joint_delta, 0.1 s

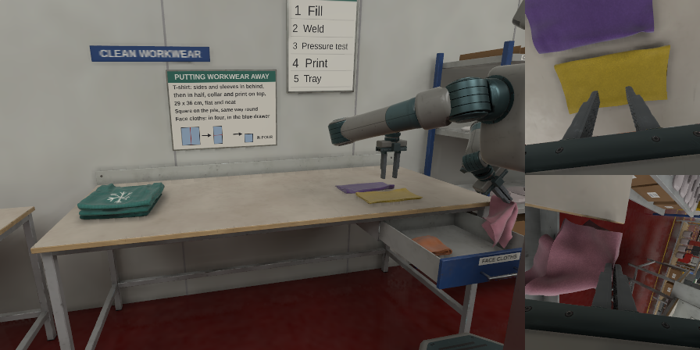R joints 84 12 -135 131 81 -100 126, 324 -265 839, 0 -74 -67, 0 -67 74, 4. L joints 71 32 -78 105 75 -96 71, 574 132 907, -1 0 -100, 0 -100 0, 49. Torso joints 743. Base. Camera -725 997 1285, 95 -19 -24, -20 -98 -2

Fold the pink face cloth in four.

R457498479446456510478501 B500500500
